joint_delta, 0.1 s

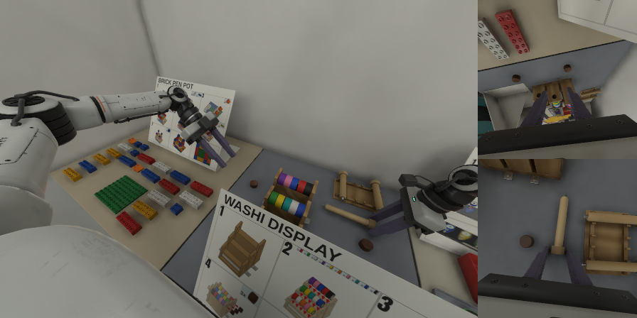R joints 89 30 -108 58 -65 67 -67, 596 -202 18, 0 27 -96, 100 -3 0, 46. L joints 98 67 -105 78 -41 75 89, 501 302 155, 5 -69 -72, 100 -2 9, 50. Torso joints 384. Base. Camera 144 44 514, 67 39 -63, 51 -86 0

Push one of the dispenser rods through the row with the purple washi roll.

R500500500499500500500476 B500500500
